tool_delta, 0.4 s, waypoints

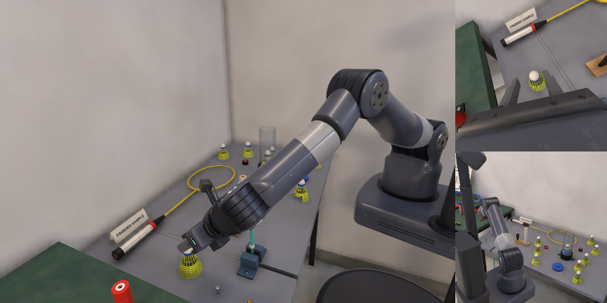R -113 415 484, -56 70 45, 63 1 78, 50. Base. Camera 526, -2 36 93, 100 6 0

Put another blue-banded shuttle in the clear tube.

R497502515500500500496 B500500500
